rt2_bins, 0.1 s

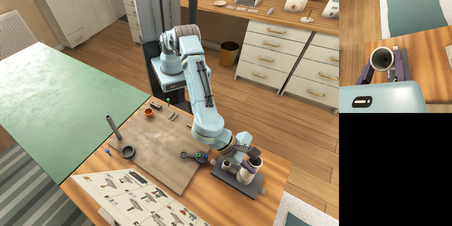R 841 -4 154, 65 51 -57, 60 -80 -2, 42. Camera 978 -270 701, -62 14 -77, 31 95 -8

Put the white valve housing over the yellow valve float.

0 128 128 128 128 128 130 137
